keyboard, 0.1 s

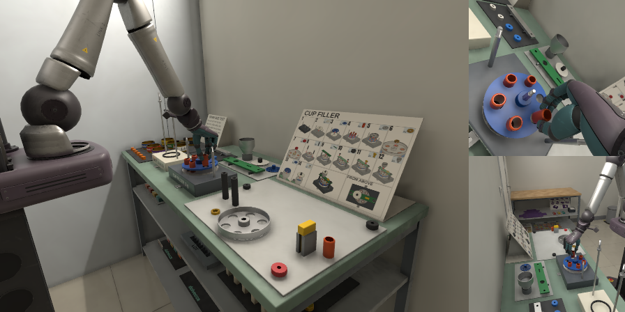R -124 266 938, 2 100 -3, 59 1 81, 17, tips 15 29 124, 23 60 125, 6 60 125, -10 43 56, -22 42 50. Base. Camera 382, -1 28 96, 100 5 0

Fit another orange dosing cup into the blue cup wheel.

> a1 f4 w1 x15
